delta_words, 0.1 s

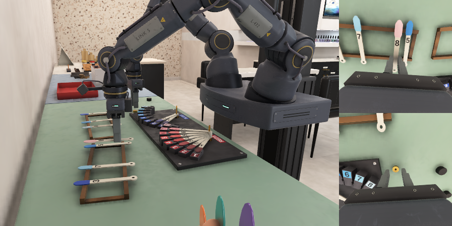R -157 292 1170, 0 100 0, -37 0 93, 34. L -150 277 716, 0 100 0, -19 0 98, 12. Base. Camera 330, 0 27 96, 100 -1 0

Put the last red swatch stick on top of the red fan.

R right 0 L right 23 up 29 away 9 cw 3 close 12 B500500500
